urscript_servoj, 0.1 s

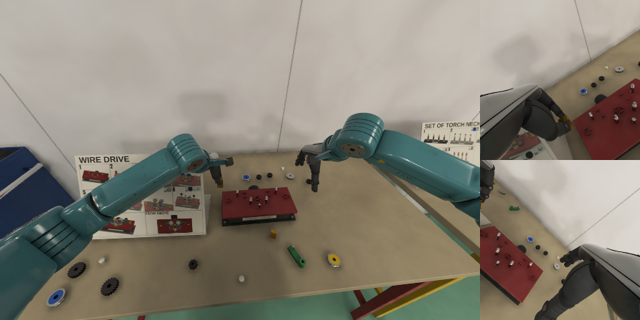R joints 68 56 -57 117 -128 83 -128, 504 -260 237, 0 0 -100, 100 0 0, 96, tips 15 -12 123, 21 106 124, 4 106 125. L joints 67 18 -63 93 36 -80 66, 557 15 192, 0 -22 -97, -100 1 0, 1, tips 15 -35 124, 16 -57 125, 7 -45 63. Torso joints 380. Base. Camera 131 -10 600, 79 -9 -61, -11 -99 0
servoj([1.1857, 0.9831, -0.9921, 2.0344, -2.2355, 1.4551, -2.2270]) # right
rq_move(0) # right
set_thumb([0.015, -0.012, 0.123]) # right
set_index([0.021, 0.106, 0.124]) # right
set_middle([0.004, 0.106, 0.125]) # right
servoj([1.1704, 0.3058, -1.0957, 1.6197, 0.6221, -1.4026, 1.1569]) # left
rq_move(253) # left
set_thumb([0.015, -0.035, 0.124]) # left
set_index([0.016, -0.057, 0.125]) # left
set_middle([0.007, -0.045, 0.063]) # left
set_torso([0.380])
set_base([0.000, 0.000, 0.0000])

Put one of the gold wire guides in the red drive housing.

servoj([1.1837, 0.9833, -0.9927, 2.0344, -2.2366, 1.4528, -2.2263]) # right
servoj([1.0993, 0.2611, -1.1441, 1.5237, 0.5424, -1.2710, 1.1814]) # left
rq_move(255) # left
set_thumb([0.016, -0.047, 0.120]) # left
set_index([0.018, -0.043, 0.121]) # left
set_base([0.000, 0.000, 0.0001])
